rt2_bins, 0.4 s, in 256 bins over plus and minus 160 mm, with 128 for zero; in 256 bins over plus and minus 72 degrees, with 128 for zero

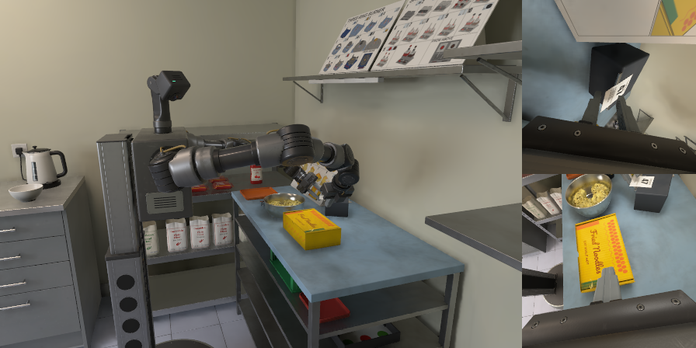R 651 -120 1029, -3 64 -77, 100 5 0, 0. L 781 256 932, 51 -65 -56, 53 -27 80, 28. Base. Camera 99 -1309 1479, 22 94 -25, 97 -24 -1

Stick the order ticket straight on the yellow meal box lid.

0 128 128 128 128 128 128 255 129 128 137 128 128 128 254 128 128 128
